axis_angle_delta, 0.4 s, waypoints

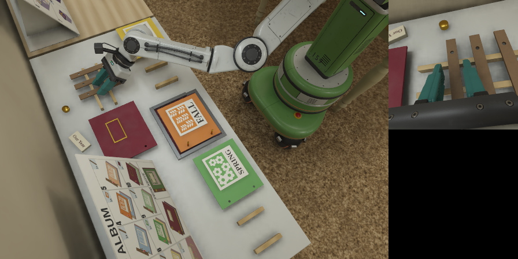R 1062 -155 35, 77 0 -64, 1 -100 0, 34. Base. Camera 1069 420 773, -26 -34 -90, -87 50 6

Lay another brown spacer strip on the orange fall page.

position: 0.0 0.0 0.0; gripper: 0.9
base: 0.0 0.0 0.0
